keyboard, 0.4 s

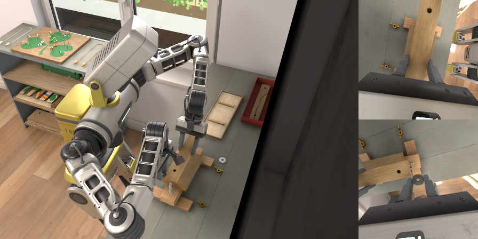R -61 924 691, 4 100 1, -42 3 -91, 29. L 31 966 834, -17 91 -39, -91 1 42, 45. Base. Camera 1115, 0 69 72, 100 0 0

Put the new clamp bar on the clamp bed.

R> x29 L> a12 f4 s23 e1 x10
